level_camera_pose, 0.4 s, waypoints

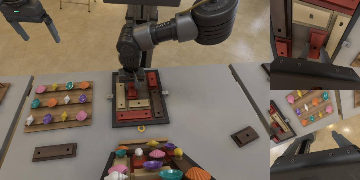R -343 321 436, 0 100 0, -100 0 9, 110. L -12 569 385, 0 100 0, -100 0 -8, 35. Camera 1393, 1 84 54, 100 -1 0
R414580359500600500400500509110 L497642346500600500400500492035

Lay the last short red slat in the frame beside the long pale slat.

L497642347500600500400500492031
